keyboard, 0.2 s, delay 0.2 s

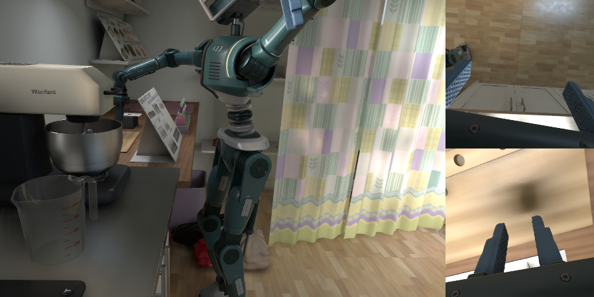R -510 364 1621, -4 100 -1, 2 1 100, 30. L 148 -62 728, 32 95 -3, -8 0 -100, 110. Base. Camera 1321, 1 30 96, 100 -5 0

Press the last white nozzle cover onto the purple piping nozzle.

R> a15 f15 s37 q1 l1
